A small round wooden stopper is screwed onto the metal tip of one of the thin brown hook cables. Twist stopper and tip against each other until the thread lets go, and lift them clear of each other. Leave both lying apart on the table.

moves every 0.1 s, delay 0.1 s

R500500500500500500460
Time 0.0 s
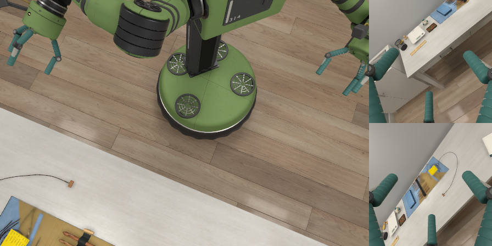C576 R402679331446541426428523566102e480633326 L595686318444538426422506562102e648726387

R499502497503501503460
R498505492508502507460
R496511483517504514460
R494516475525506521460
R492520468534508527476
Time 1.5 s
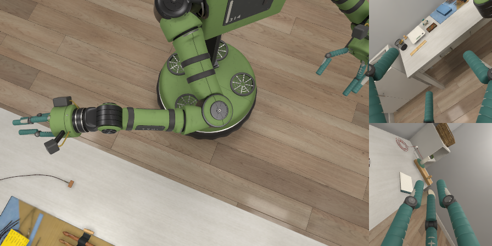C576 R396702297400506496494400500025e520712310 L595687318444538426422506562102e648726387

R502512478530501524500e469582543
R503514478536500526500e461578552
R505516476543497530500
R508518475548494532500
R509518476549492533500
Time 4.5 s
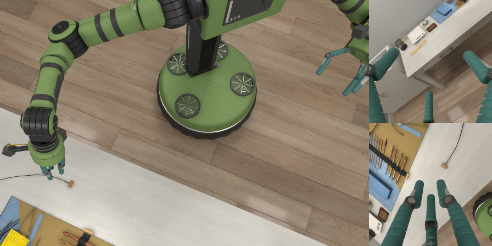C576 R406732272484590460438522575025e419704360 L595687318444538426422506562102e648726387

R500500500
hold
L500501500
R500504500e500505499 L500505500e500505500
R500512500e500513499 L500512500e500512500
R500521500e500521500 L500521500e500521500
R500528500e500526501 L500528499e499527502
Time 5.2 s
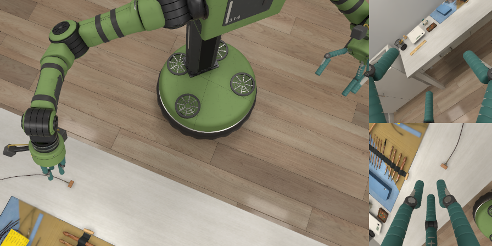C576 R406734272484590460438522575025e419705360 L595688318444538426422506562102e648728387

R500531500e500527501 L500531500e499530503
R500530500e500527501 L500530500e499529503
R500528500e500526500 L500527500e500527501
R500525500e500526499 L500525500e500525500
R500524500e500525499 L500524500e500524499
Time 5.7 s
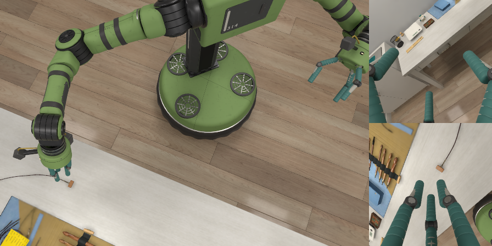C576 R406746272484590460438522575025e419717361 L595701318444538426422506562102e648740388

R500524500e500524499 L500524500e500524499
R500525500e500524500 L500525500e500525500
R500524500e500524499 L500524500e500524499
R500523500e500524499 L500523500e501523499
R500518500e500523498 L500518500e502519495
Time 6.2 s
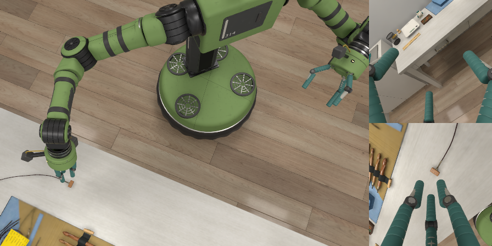C576 R406757272484590460438522575025e419728361 L595712318444538426422506562102e648751388

R500511500e500515498 L500511500
hold
hold
hold
hold
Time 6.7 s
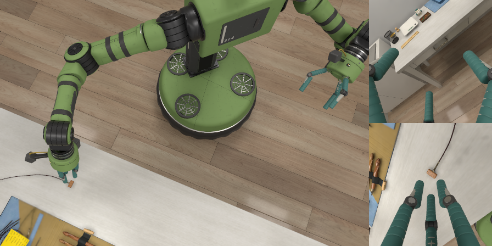C576 R406762272484590460438522575025e419734360 L595716318444538426422506562102e648756387

hold
R498506497
R497511493500499501500
R496516490
R496518489
R496519492
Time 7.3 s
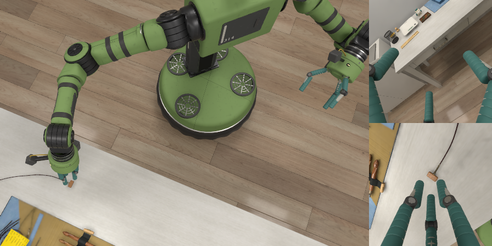C576 R405765270483590460437522575025e419733359 L595716318444538426422506562102e648756387

R497517494500500500500
R499515496
R500512497
R500510499
R500507500
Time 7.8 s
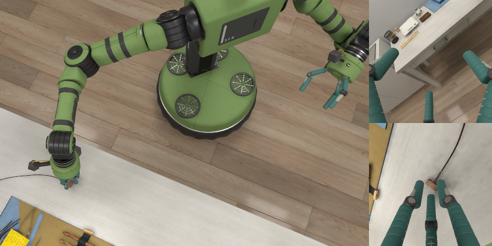C576 R404772267483590460437521575025e420733358 L595716318444538426422506562102e648756387

R499505500
hold
hold
hold
R500502500501500500475 L498501497499501500460
L496502495499502499460
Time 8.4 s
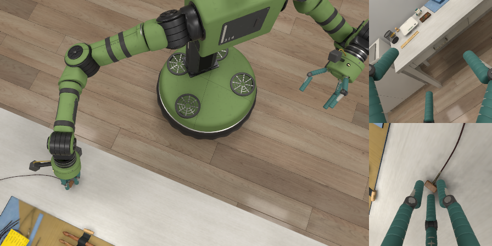C576 R404774267483590460437522575025e420734358 L595716318444538426422506562102e648756387

L493503492498504499460
L491503491497505498460
L489504488495506498460
R500500499 L488506486494507497467
R501494499499500499500 L485508482493509497500
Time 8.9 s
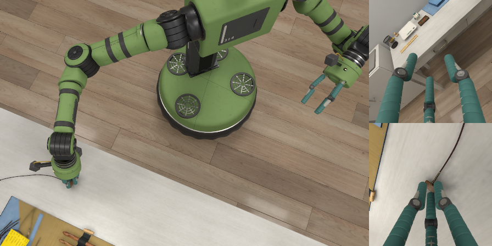C576 R404774267483590461437521575014e420734358 L592718315441536428426510566042e646758385

R504486498498501498500 L483509480492510496500
R513476494495503496500 L480509477491512496500
R524471490492507492500 L479509476490512496500
R538470483487511487500 L479510475489513496500
R549473478483514481500 L478510475488512497500
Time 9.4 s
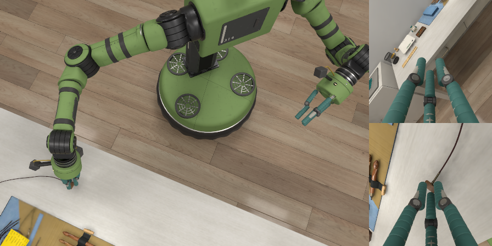C576 R408767265486589457441528576014e420733358 L585721306432531434438523575020e640761380

R556476473482517477500 L478511475488512497500
R558478471482518474500e501500495 L478510474488512497500e479507483
R559478470483519472500 L478510474488512497500e478505482
R559479471484519470500 L478510474488512497500
R558479473486519468500 L478510475487511497500
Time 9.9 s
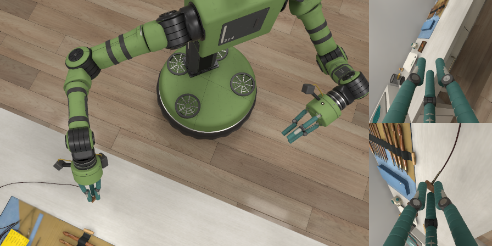C576 R431756254500578437475561575014e420734356 L575726295421524443454539580020e632764373

R558480474488519467500 L478510475487511498500
R559481477489520465500 L478511475486511498500
R560482479491519463500 L478511474486511499500
R560483484493519462500 L478511474486510499500
R560484487495518461500 L479509475486510499500
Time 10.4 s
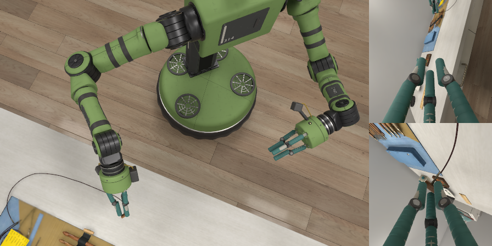C576 R457748243513561422531572562014e422730350 L565730283413516454470556577020e622763365

R559486493497518461500 L479509476486509499500
R557487497498517461500 L480509476486509499500
R555489503500516461500 L480509477487508500500
R554490507502515461500 L480508479489507500500
R555492514504515461500e511471481 L479508482491506500500
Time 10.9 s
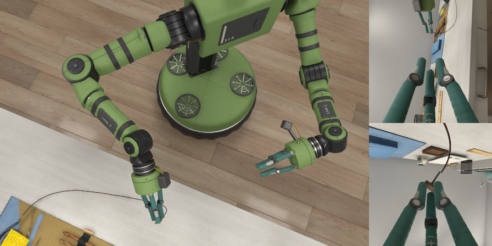C576 R483741240522546414580541543014e424719342 L556734272407508465481572567020e612758356

R556493520505515460500e514473480 L478506484492505500500
R555494527506516460500e516477479 L479505486494504500500
R551495531507515461500 L480504489496502500500
R544496533508513464500 L482502492
R536498532507511470500 L485501494499500500500
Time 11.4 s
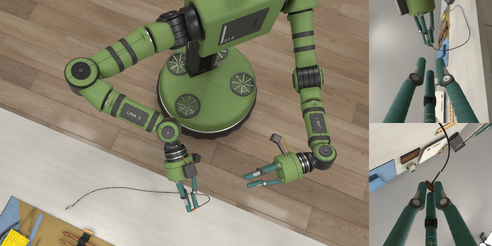C576 R507738249527538411596486523014e431707333 L547737265404504472486579560020e603751350

R526498527506509477500 L487501496
R518499521505507483500 L491501496
R511500513503504489500 L494500497
hold
hold
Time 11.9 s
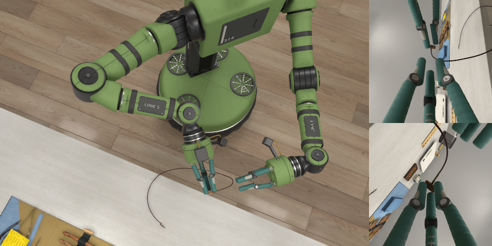C576 R518738260528536411588453508014e436703328 L541738263404504472486579559020e600748348

hold
hold
hold
hold
hold
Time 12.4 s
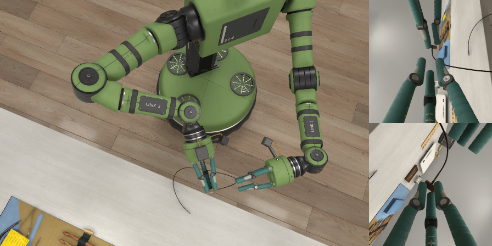C576 R519738261528536411587451508014e436703327 L541737263404504472486579559020e599748348

hold
hold
hold
hold
hold
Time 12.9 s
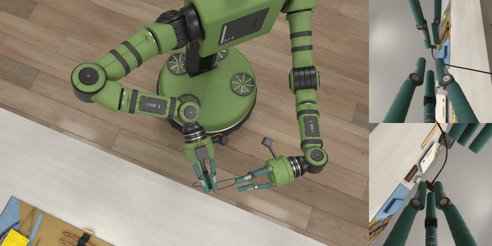C576 R519738261528536411587451508014e436703327 L541737263404504472486579559020e600748348

hold
hold
hold
hold
hold
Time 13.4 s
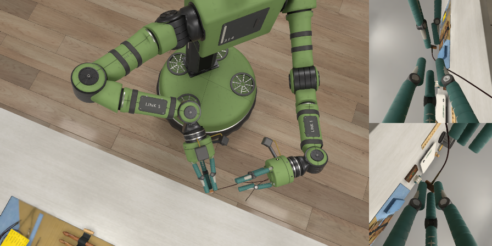C576 R519738261528536411587451508014e436703327 L541737263404504472486579559020e600748348

hold
hold
hold
hold
hold
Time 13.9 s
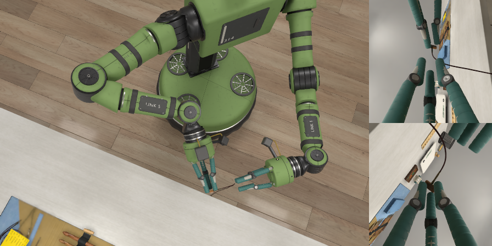C576 R519738261528536411587451508014e436703327 L541737263404504472486579559020e600748348

hold
hold
hold
hold
hold
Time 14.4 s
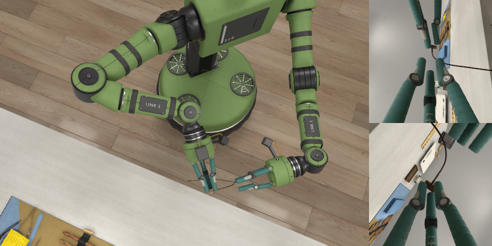C576 R519738261528536411587451508014e436703327 L541737263404504472486579559020e600748348

hold
hold
hold
hold
hold
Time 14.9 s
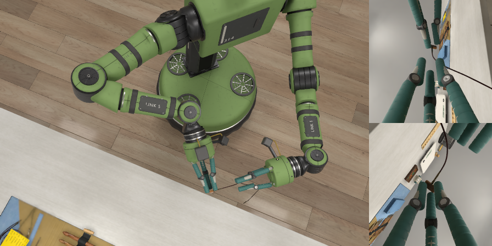C576 R519738261528536411587451508014e436703327 L541737263404504472486579559020e600748348

hold
hold
hold
hold
hold
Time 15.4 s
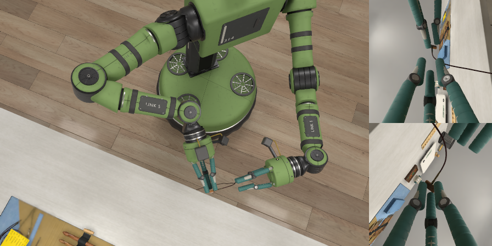C576 R519738261528536411587451508014e436703327 L541737263404504472486579559020e600748348

hold
hold
hold
hold
hold
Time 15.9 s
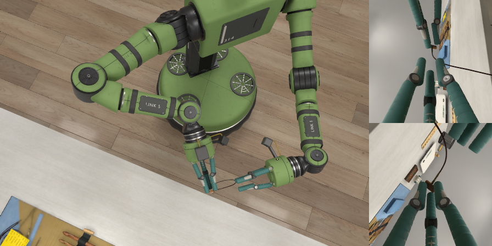C576 R519738261528536411587451508014e436703327 L541737263404504472486579559020e600748348

hold
hold
hold
hold
hold
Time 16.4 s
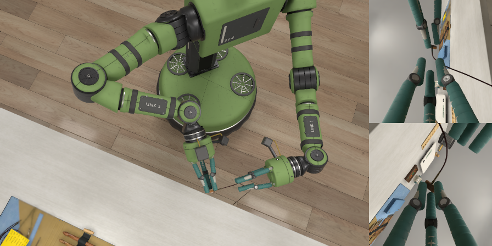C576 R519738261528536411587451508014e436703327 L541737263404504472486579559020e600748348

hold
hold
hold
hold
hold
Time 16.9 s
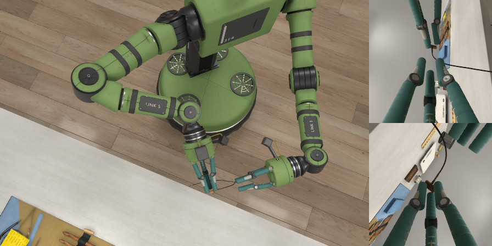C576 R519738261528536411587451508014e436703327 L541737263404504472486579559020e600748348

hold
hold
hold
hold
hold
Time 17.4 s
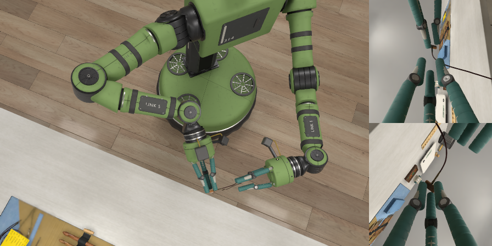C576 R519738261528536411587451508014e436703327 L541737263404504472486579559020e600748348

hold
hold
hold
hold
hold
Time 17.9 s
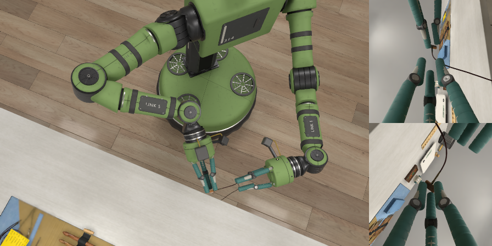C576 R519738261528536411587451508014e436703327 L541737263404504472486579559020e600748348

hold
hold
hold
hold
hold
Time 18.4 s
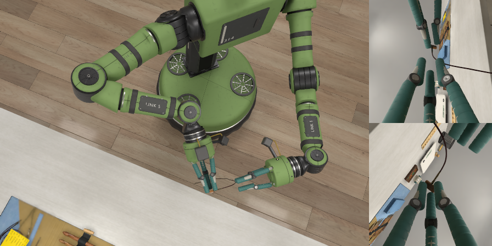C576 R519738261528536411587451508014e436703327 L541737263404504472486579559020e600748348

hold
hold
hold
hold
hold
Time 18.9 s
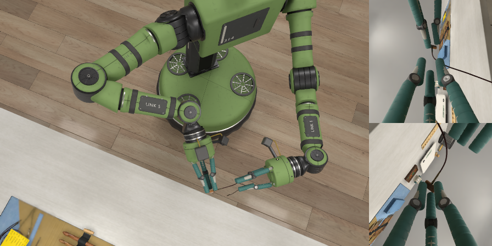C576 R519738261528536411587451508014e436703327 L541737263404504472486579559020e600748348

hold
hold
hold
hold
hold
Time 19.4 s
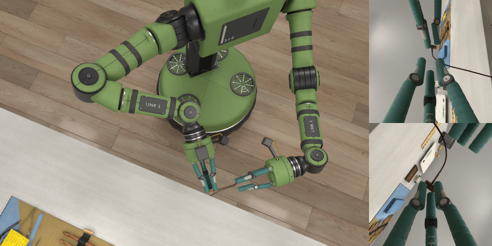C576 R519738261528536411587451508014e436703327 L541737263404504472486579559020e600748348

hold
hold
hold
hold
hold
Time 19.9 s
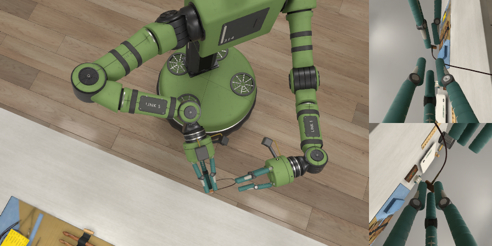C576 R519738261528536411587451508014e436703327 L541737263404504472486579559020e600748348

hold
hold
hold
hold
hold
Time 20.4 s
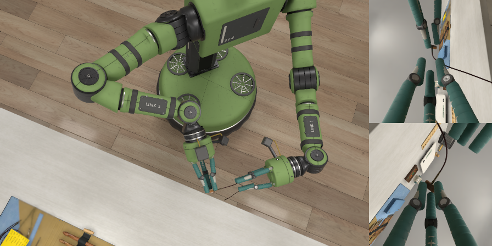C576 R519738261528536411587451508014e436703327 L541737263404504472486579559020e600748348

hold
hold
hold
hold
hold
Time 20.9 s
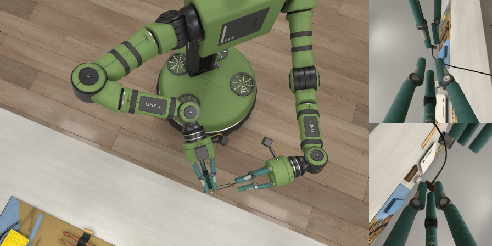C576 R519738261528536411587451508014e436703327 L541737263404504472486579559020e600748348

hold
hold
hold
hold
hold
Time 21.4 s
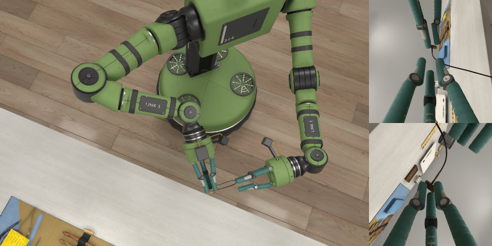C576 R519738261528536411587451508014e436703327 L541737263404504472486579559020e600748348

hold
hold
hold
hold
hold
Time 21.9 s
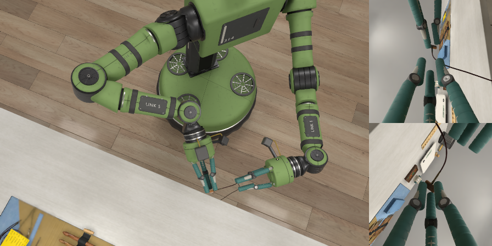C576 R519738261528536411587451508014e436703327 L541737263404504472486579559020e600748348

hold
hold
hold
hold
hold
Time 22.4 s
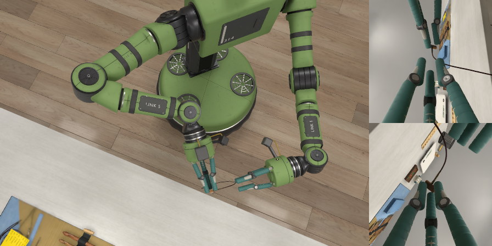C576 R519738261528536411587451508014e436703327 L541737263404504472486579559020e600748348

hold
hold
hold
hold
hold
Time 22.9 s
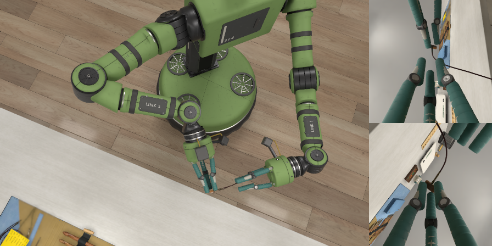C576 R519738261528536411587451508014e436703327 L541737263404504472486579559020e600748348

hold
hold
hold
hold
hold
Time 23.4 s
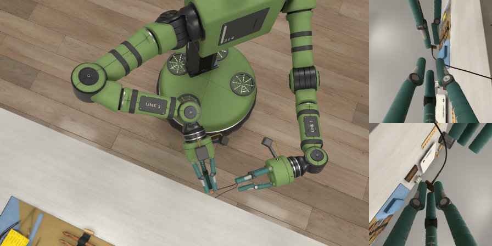C576 R519738261528536411587451508014e436703327 L541737263404504472486579559020e600748348

hold
hold
hold
hold
hold
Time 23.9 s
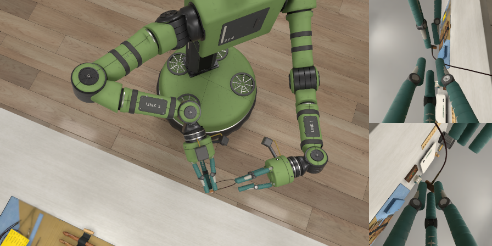C576 R519738261528536411587451508014e436703327 L541737263404504472486579559020e600748348

hold
L496501500506500502500
L492502499513500504500
L487503497521499507500
L485503496526499508500
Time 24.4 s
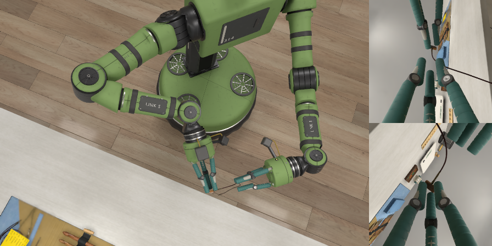C576 R519738261528536411587451508014e436703327 L540738263404504472484575564020e599748348

L482503495523499507500
L479502494517499505500
L479502494509500503500
L481501494504500501500
L485501495
